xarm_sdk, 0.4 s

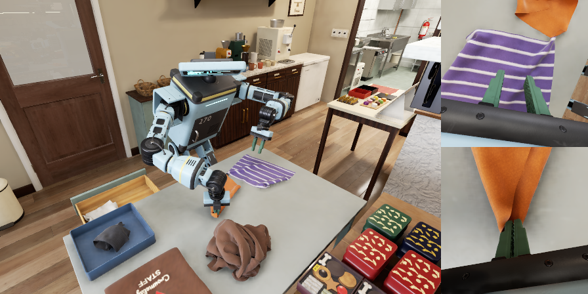R 531 -358 826, -13 12 -98, 66 75 0, 2. L 442 28 950, 4 -37 -93, -99 -11 0, 32. Base. Camera 1114 -904 1649, -61 60 -51, 70 72 0
right.set_servo_cartesian([531.2, -357.7, 826.1, 180.0, -10.2, 138.8])
right.set_gripper_position(13)
left.set_servo_cartesian([441.6, 28.4, 950.4, 179.8, -22.1, -83.7])
left.set_gripper_position(249)
base.move(0.0, 0.0, 0.0)

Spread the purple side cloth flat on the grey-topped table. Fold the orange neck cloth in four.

right.set_servo_cartesian([532.5, -353.2, 826.3, 180.0, -10.2, 138.8])
right.set_gripper_position(25)
left.set_servo_cartesian([441.7, 28.4, 950.2, 179.7, -22.1, -83.7])
base.move(0.0, -3.2, -0.1)
